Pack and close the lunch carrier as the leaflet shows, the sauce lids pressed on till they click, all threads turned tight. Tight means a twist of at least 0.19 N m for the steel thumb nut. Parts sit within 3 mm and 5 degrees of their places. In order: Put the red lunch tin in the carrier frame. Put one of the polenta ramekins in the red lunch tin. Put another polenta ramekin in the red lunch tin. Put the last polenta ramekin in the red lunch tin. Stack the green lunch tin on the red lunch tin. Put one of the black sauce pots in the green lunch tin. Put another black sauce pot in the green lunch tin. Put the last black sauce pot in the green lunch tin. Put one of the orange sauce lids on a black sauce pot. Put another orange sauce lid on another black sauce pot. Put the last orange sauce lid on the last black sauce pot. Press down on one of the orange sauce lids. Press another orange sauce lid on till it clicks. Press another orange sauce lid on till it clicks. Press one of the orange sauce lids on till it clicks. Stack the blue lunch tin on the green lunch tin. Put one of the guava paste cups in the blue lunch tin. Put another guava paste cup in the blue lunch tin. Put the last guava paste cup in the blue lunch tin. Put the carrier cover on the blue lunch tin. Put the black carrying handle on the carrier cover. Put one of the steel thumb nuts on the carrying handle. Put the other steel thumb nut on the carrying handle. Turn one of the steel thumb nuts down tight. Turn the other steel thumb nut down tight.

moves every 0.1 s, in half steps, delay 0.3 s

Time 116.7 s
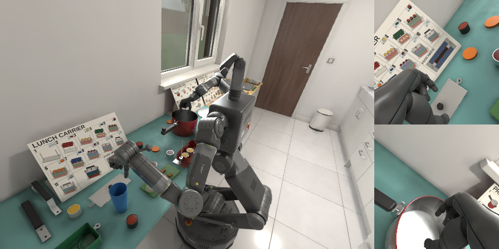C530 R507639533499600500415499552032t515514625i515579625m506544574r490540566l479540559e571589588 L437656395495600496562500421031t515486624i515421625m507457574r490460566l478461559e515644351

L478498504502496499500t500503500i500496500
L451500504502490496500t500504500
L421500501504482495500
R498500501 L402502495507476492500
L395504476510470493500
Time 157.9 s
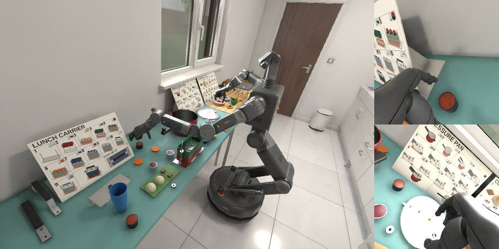C530 R583639603499600500416499554032t515514625i515579625m506544574r490540566l479540559e649589656 L437667477496598520597499522096t515512623i523398626m506394625r490460566l478461560e540632457

L502498503
hold
hold
hold
hold
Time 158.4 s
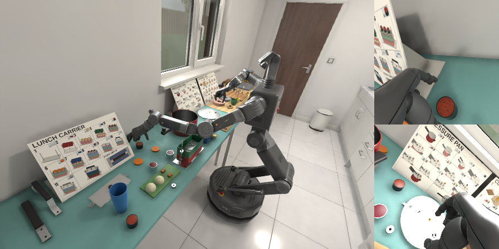C530 R583639603499600500416499554032t515514625i515579625m506544574r490540566l479540559e649589656 L434670478495598520597500524096t515512623i523398626m506394625r490460566l478461560e538631462

L504494499
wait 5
Li499496499m499508501
Li497496498m498530494
Li494497498m499553474
Li494499499m500552453
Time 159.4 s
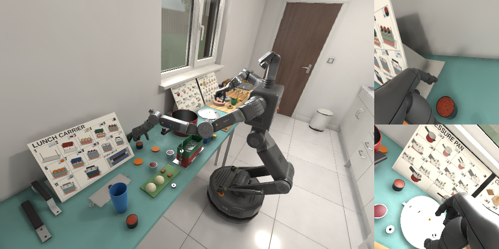C530 R583639603499600500416499554032t515514625i515579625m506544574r490540566l479540559e649589656 L434670478495598520597500524096t515512623i523398625m506394625r490460566l478461560e538631461

Li495499500m500532456
Li498499500m500511478
Li499500500m501502491
hold
hold
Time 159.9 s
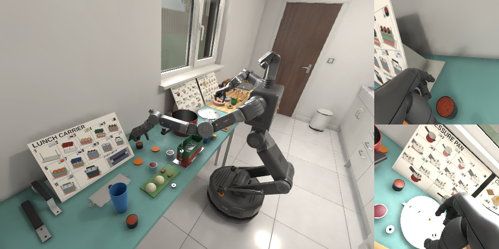C530 R583639603499600500416499554032t515514625i515579625m506544574r490540566l479540559e649589656 L434670478495598520597500524072t515512623i516393623m505456579r490460566l478461560e538631461

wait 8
Lt500489502i500505502
Lt499483502i499510502
Lt499483501i499511501
Lt500487500i500512500
Lt500496500i500511500
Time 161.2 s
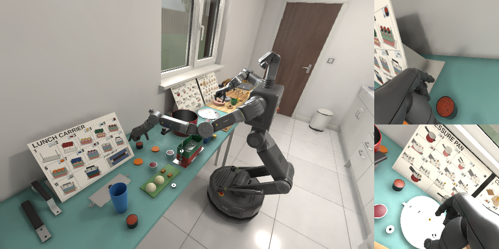C530 R583639603499600500416499554032t515514625i515579625m506544574r490540566l479540559e649589656 L434670478495598520597500524069t515510623i516395624m506456575r490460566l478461560e538631461

Lt500497500i500502500
Lt500486499i500510500m500500498r500500499l501500499
Lt500498500i500501500m500500499r499500500l501500500
Lt500499500i500504500r500500501
Lt500505500i500501500m500500501r500500501
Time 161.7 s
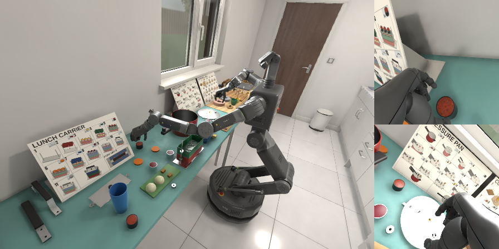C530 R583639603499600500416499554032t515514625i515579625m506544574r490540566l479540559e649589656 L434670478495598520597500524043t515492624i515411626m506456575r490460566l478461560e538631461

L504502502
L504512505500498500500
L504524505
L504530502
L503530500
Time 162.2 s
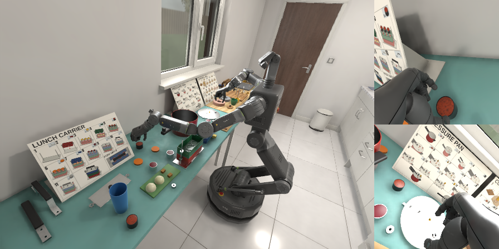C530 R583639603499600500416499554032t515514625i515579625m506544574r490540566l479540559e649589656 L434670478495598520597500524037t515489624i515417625m506456574r490460566l479461560e538631461

L503524500
L501514502
L503504500
hold
hold
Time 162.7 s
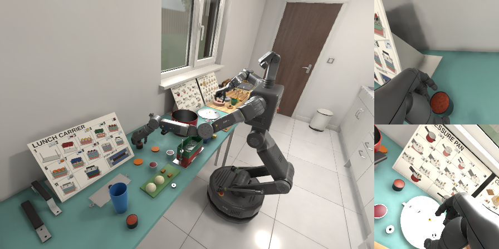C530 R583639603499600500416499554032t515514625i515579625m506544574r490540566l479540559e649589656 L434678479495598520597500525037t515489624i515417625m506456574r490460566l479461560e539633463

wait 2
Lt500494500i500505500
hold
Li500505500
Lt500496500i500505500
Lt500497500i500505500
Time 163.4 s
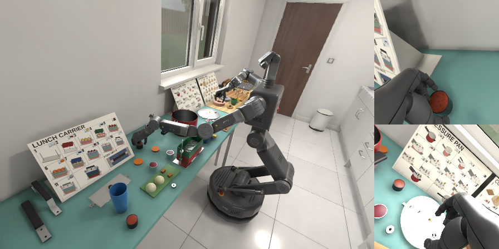C530 R583639603499600500416499554032t515514625i515579625m506544574r490540566l479540559e649589656 L435679479495598520597500525034t515487624i515419626m506456574r490460566l479461560e539633463

Lt500497500i500505500
Lt500499500i500503500
Lt501493499i501507499m500500498r500500498l500500499
Lt501487498i501512497m500500497r500500497l500500497
Lt501486498i501514497m500500497
L503490500t501485497i501515497m500500497r500500497
L503480500i501514498m500500497r500500497l501499498
L503464500500502500500m500500497l501499498
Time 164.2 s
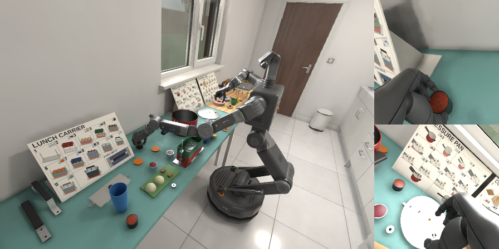C530 R583639603499600500416499554032t515514625i515579625m506544574r490540566l479540559e649589656 L435679479495598520597500525026t515482624i515426625m506456572r490460564l479461558e539633463

L503452500502506499500t501486498m500500497r500500497l501499498
L503438500503512500500m500500497r500500497l500500498
L507422500500518500500
L512406496500522500500i502514497m500500497r500499497l500500498
L518396494500528500500
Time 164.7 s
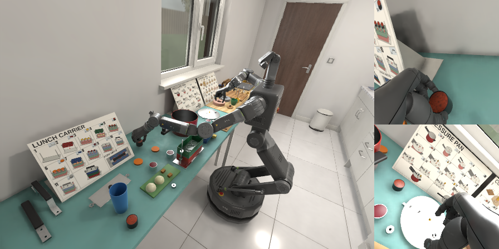C530 R583639603499600500416499554032t515514625i515579625m506544574r490540566l479540559e649589656 L435670479496598521598500521024t515481624i515426626m506456567r490460560l479460554e538631461

L528396491500532500500
L540398490500536500500m500499498r499499499l500499499
L555412484500538500500
L572434477500538500500
L587460473502538499500r500499499l500499499
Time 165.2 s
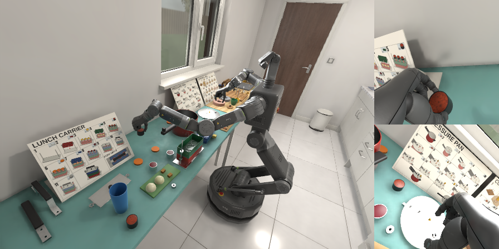C530 R583639603499600500416499554032t515514625i515579625m506544574r490540566l479540559e649589656 L439647477500598521600500498025t515481624i515427625m506456564r490459557l479460552e537624457

L594482476502536499500
L596496482500538497500
L596502489500538497500
L598506495500538497500
L598508502500538497500
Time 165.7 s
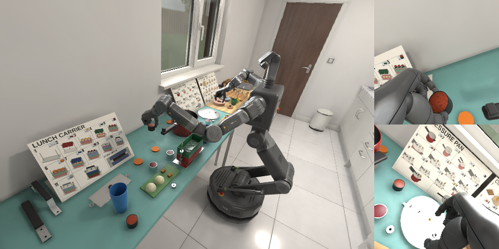C530 R583639603499600500416499554032t515514625i515579625m506544574r490540566l479540559e649589656 L459635471506598520594501465025t515481624i515427625m506455563r490458556l478458551e545623442

L600508508502538499500
L599510514502538499500
L602512517500538497500
L604514523500536497500
L605516524500536497500e545532484
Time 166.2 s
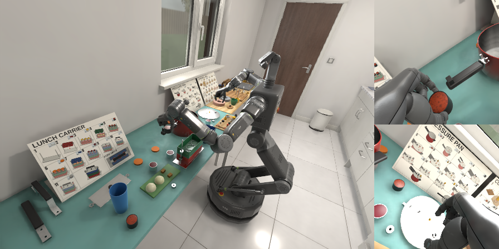C530 R583639603499600500416499554032t515514625i515579625m506544574r490540566l479540559e649589656 L485637471512598516576501435025t515481624i515427625m506455563r490458556l478458551e557629429

L606518526500534497500e550518473
L602520527500532497500e553514474
L593522526500528497500e552516479
L578526522500522497500e547512480
L557530517500514497500e539516489
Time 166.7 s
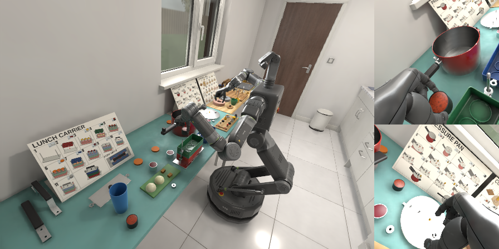C530 R583639603499600500416499554032t515514625i515579625m506544574r490540566l479540559e649589656 L515641477517598510548501412025t515481624i515427625m506455563r490458556l478458551e572640424

L534524509500508497500
L515512504
hold
L500498503500500500500
hold
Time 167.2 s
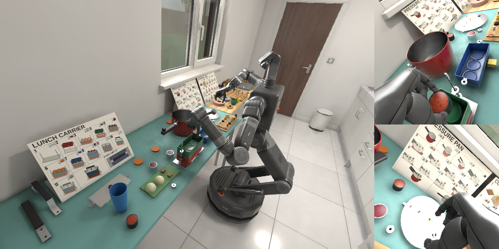C530 R583639603499600500416499554032t515514625i515579625m506544574r490540566l479540559e648589656 L528647480519598508537500407025t515481624i515427625m506455563r490458556l478458551e580643422

L501504502
L502516503
L502530503t500486497r500499500
L502540503
L501544502
L501538502
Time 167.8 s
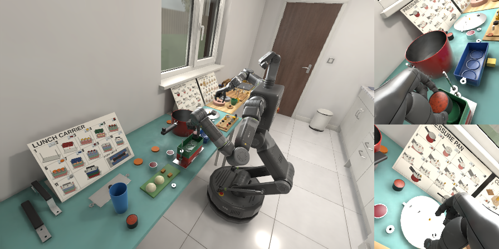C530 R583639603499600500416499554032t515514625i515579625m506544574r490540566l479540559e648589656 L528650481519598508537500407025t515481624i515427625m506455563r490458556l478458551e582645423

L501530502
L501522502
L501516502
L501512502
L500506503
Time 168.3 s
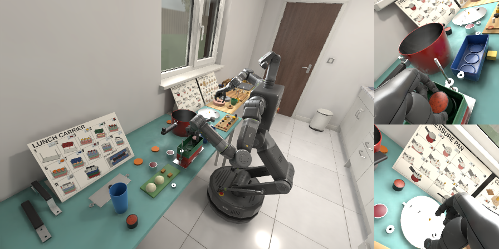C530 R583639603499600500416499554032t515514625i515579625m506544574r490540566l479540559e648589656 L528660481520598508537500407025t514481624i515427625m506455563r490457556l478458551e586648424

hold
hold
R482508499498500501500t500498500i500502500 Lt501488498i501510498
R461520494t500496500i500504500 L501500502500502500500t500495500i500504500
R437532489494498502500 Lt500501500i500499500
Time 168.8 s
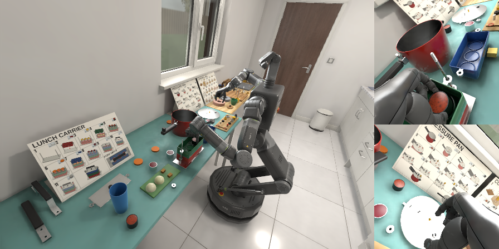C530 R583639603499600500416499554032t515514625i515579625m506544574r490540566l479540559e648589656 L528663481519598508537500407025t514481624i515427625m506455563r490457556l478458551e587649424

R422540488492498503500t500498500 L498498501500500500500i500499500
R415544486492498506500 L500488503t500502500i500499500
R414544484490498507500 L500476503t500502500i500498500
R415544486490498507500 L501468502t500503500i500498500
R416546487490498507500 L501462502i500497500m500500501
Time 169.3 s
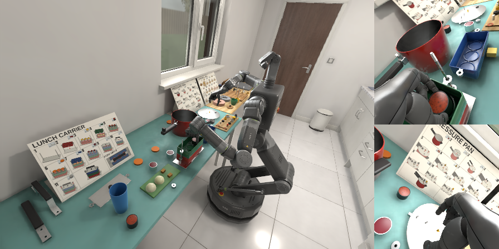C530 R566648599497600495415500553037t515511625i515582625m506544574r490540566l479540559e637595652 L528662481519598508537500407029t514484624i515425625m506455563r490457556l478458551e587649424

R416548487490498507500 L497456510498496504500t501500500m500501505r500502504l500500503
R416548487490498507500 L489452518498494507500m500500506r500501504l501502505
R423548487492500506500 L477450529494488512500m500500506r500502507l501503505
R434546489494500505500 L465450541492484516500m500500506l501502504
R452540493495498506500 L460452547491484519500m500501505r500501505l500500503
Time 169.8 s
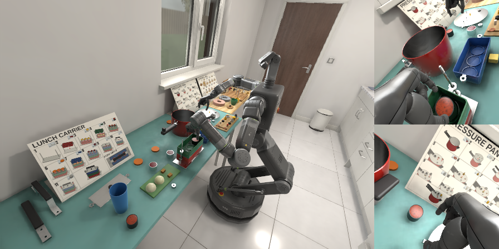C530 R546659595493599487415501552037t515511625i515582625m506544574r490540566l479540559e627603647 L527653482517598508538500408032t514486624i515422626m506456566r490458558l478458552e583646423

R469534495 L460456550491484519500m500501504r500500502l500500502
R486520498 L466462542492486513500m500500502r500500502l500500502
L475472531494490509500
L487484517r500500501
hold
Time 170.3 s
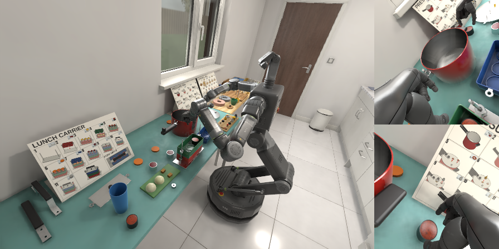C530 R532670593490598483414500551037t515511625i515582625m506544574r490540566l479540559e619612640 L515641493502600500551499414031t515485624i515421626m506457574r490460565l479460558e569632422

hold
hold
hold
hold
R503496500
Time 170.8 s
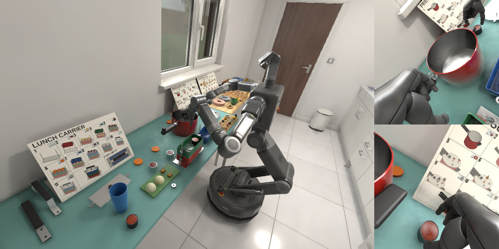C530 R532670593489598483414500551037t515511625i515582625m506544574r490540566l479540559e619612640 L514639495500600500553500415031t515485624i515421626m506456574r490460566l479461559e566628422

hold
R503496500
hold
L501498502
R503500500
R501510502499500498500
R501520502
R501528502
R501530502498502501500
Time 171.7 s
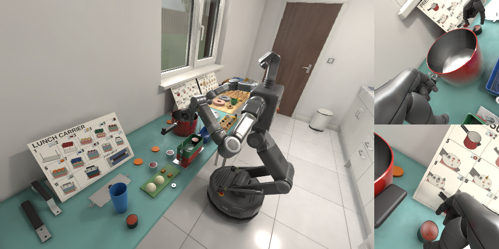C530 R532670593489598483414500551037t515511625i515582625m506544574r490540566l479540559e619612640 L513639495500600500553500415031t515485624i515421626m506456574r490460566l479461559e566628422

R502526499
R502518499
R503508500
hold
hold
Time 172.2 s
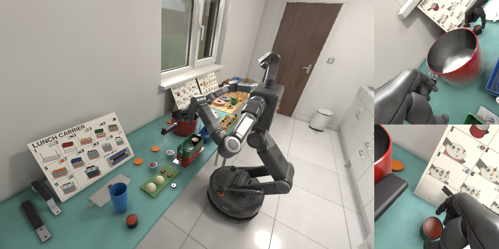C530 R532677593490598482415501552037t515511625i515582625m506544574r490540566l479540559e619616639 L513639495500600500553500415031t515485624i515421626m506456574r490460566l479461559e566628422

hold
Rt500505500i500495500
hold
Rt500505500i500495500
Rt500504500i500495500
Rt500504500i500495500
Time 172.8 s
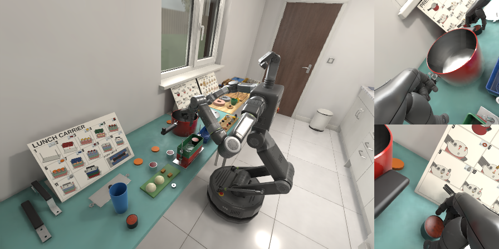C530 R532679593490598482415501552034t515513625i515580625m506544574r490540566l479540559e619616638 L513639495500600500553500415031t515485624i515421626m506456574r490460566l479461559e566628422

Rt500504500i500495500
Rt500502500i500497500
Rt501507499i501492499m500500498r500500498l500500499
Rt501513497i501487497m500500497r500500497l500500497
Rt501515497i502486497m500500497
R501492502t501516497i502485497m500500497r500500497
R501480502m500500497r500500497l501501498
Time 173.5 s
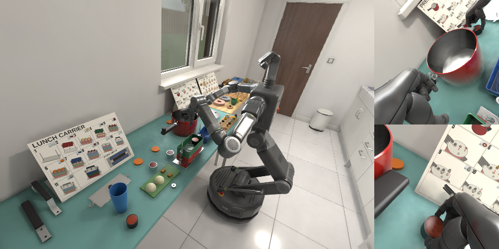C530 R532678593490598482415501552027t515517625i515575626m506544574r490540566l479540559e619616639 L513639495500600500553500415031t515485624i515421626m506456574r490460566l479461559e566628422

R502464499500498500500m500500497l501501498
R503450498500496500500m500500497r500500497l501501498
R505434496501494502500m500500497l500500498
R505418494500490500500m500500497r500501497l500500498
R508404487500486500500
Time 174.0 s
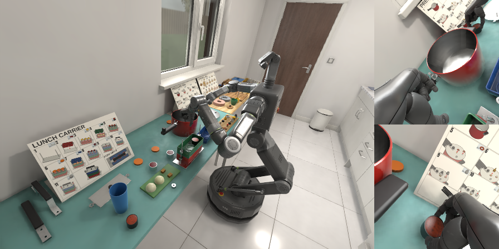C530 R532674593490598482414501551025t515519624i516573625m506544568r490540561l479540555e619613639 L513639495500600500553500415031t515485624i515421626m506456574r490460566l479461559e566628422

R512394476500484500500m500500497r500501498l500501498
R518396464500482500500
R523400451500480500500
R530414436500478500500m500501499r500501499
R537430423500478500500
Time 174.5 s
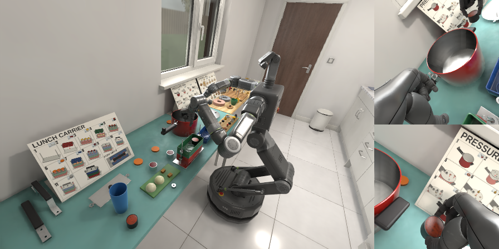C530 R533651589491598481409500541025t515519624i516573625m506544564r490541557l478541552e619599641 L513639495500600500553500415031t515485624i515421626m506456574r490460566l479461559e566628422

R542446412500480500500
R544462405500480500500r499501499
R546476401500480500500
R545484400500480500500
R545488402499482498500
